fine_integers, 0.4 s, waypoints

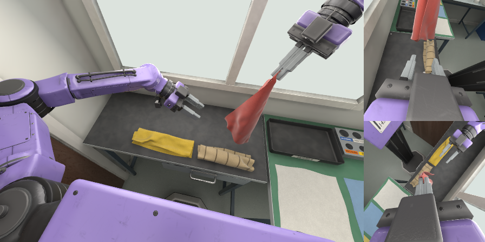R 460 -161 1222, -39 42 -82, 68 73 5, 2. L 453 25 1017, -12 -85 -51, -99 14 1, 43. Base. Head 12 58. Camera 118 14 1478, 52 11 -85, 21 -98 0
46041,-16054,122182,-9307,-24032,-3521,186,45333,2482,101683,14603,-16759,8241,4292,0,0,0,2105,10132

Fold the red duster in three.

44666,-16180,122386,-6327,-25131,-2018,0,43960,2223,100865,13959,-16214,8706,4592,1,-3,-1,2101,10130
